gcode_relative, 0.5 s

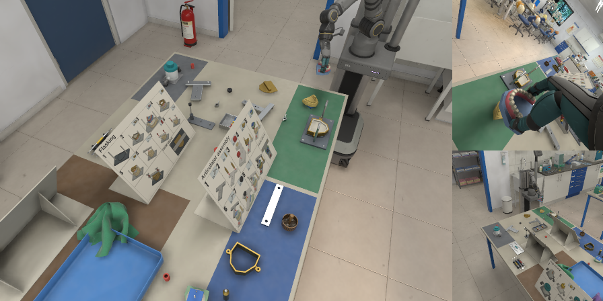R 527 -146 200, -1 0 -100, 95 30 -1, 58, tips 13 7 105, 17 77 107, 3 78 105. Base. Camera 1819 -15 1032, -57 -29 -77, -45 90 -1

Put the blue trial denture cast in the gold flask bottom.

G91 G1 X0.2 Y1.4 Z0.1 A0.0 B0.0 C0.0 S42.6
M100 (base) 60.5 81.8 -14.1
